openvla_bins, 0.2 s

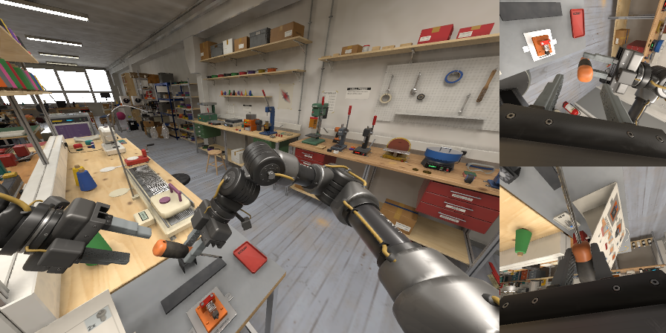R -151 210 413, -62 78 9, 46 45 -76, 26. L -231 156 330, 59 48 65, 66 -75 -5, 60. Base. Camera 672, 0 -91 -40

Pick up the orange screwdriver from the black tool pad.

128 128 128 128 128 128 1 129 128 128 128 128 128 139 128 128 128
